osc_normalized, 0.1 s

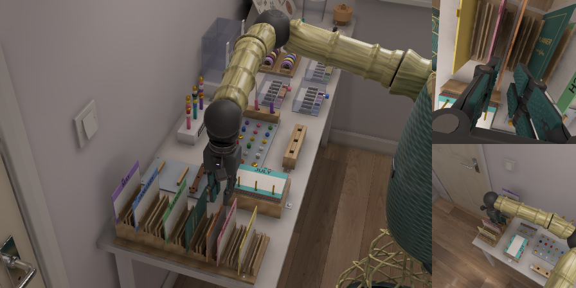R 614 166 178, 0 0 -100, 100 -10 0, 22. Base. Camera 425 1062 1091, 17 -75 -64, -97 -23 1

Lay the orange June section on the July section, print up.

[0.001, 0.000, -0.045, 0.012, 0.001, 0.001, 0.71, 0.000, 0.000, 0.000]
